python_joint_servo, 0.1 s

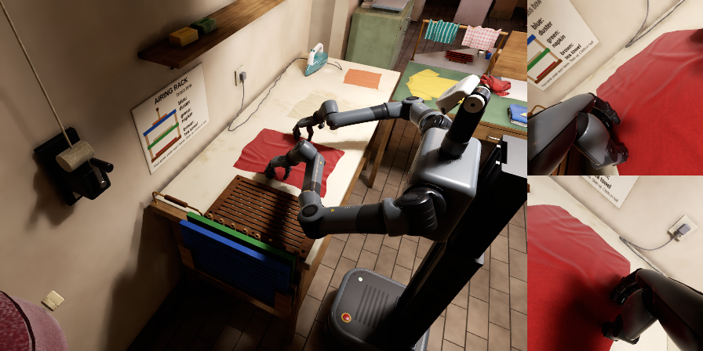R joints 32 70 -45 101 49 -49 42, 638 -339 867, 2 1 -100, 100 4 2, 40, tips 17 19 124, 26 75 125, 6 75 124, -15 75 121. L joints 60 26 -71 90 27 -78 81, 621 -44 867, 2 0 -100, -100 -4 -2, 39, tips 17 -19 123, 26 -75 125, 6 -75 125, -15 -75 121. Torso joints 632. Base. Camera 169 935 1885, 35 -64 -69, -88 -48 0
right.servo_j([0.566, 1.228, -0.787, 1.754, 0.850, -0.847, 0.737])
right.gripper.move(0.040)
right.move_thumb(0.017, 0.019, 0.124)
right.move_index(0.026, 0.075, 0.125)
right.move_middle(0.006, 0.075, 0.124)
right.move_ring(-0.015, 0.075, 0.121)
left.servo_j([1.050, 0.450, -1.241, 1.572, 0.476, -1.360, 1.421])
left.gripper.move(0.039)
left.move_thumb(0.017, -0.019, 0.123)
left.move_index(0.026, -0.075, 0.125)
left.move_middle(0.006, -0.075, 0.125)
left.move_ring(-0.015, -0.075, 0.121)
torso.move(0.632)
base.move(0.000, 0.000, 0.000)

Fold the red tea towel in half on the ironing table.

right.servo_j([0.564, 1.223, -0.791, 1.746, 0.847, -0.841, 0.736])
right.move_thumb(0.017, 0.018, 0.124)
right.move_index(0.026, 0.075, 0.124)
left.servo_j([1.048, 0.447, -1.247, 1.565, 0.472, -1.355, 1.423])
left.gripper.move(0.041)
left.move_thumb(0.017, -0.017, 0.123)
left.move_index(0.026, -0.074, 0.125)
left.move_middle(0.006, -0.074, 0.124)
